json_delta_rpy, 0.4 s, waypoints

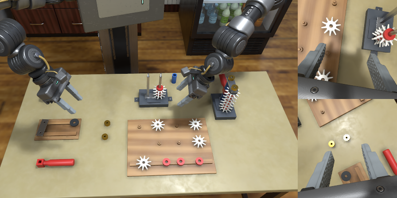R 485 -262 999, 25 43 -87, 87 -50 0, 47. L 502 124 925, -17 -47 -86, -95 32 1, 70. Base. Camera 1020 -176 1672, -57 19 -80, 29 96 2

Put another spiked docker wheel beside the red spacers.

{"right": {"position": {"x": 0.0, "y": -0.2, "z": -0.1}}, "left": {"position": {"x": 131.6, "y": 43.3, "z": -93.6}, "rotation": {"roll": 0.2, "pitch": -0.5, "yaw": 4.0}}, "base": {"forward": 0.1, "left": 0.0, "turn_left": 0.0}}
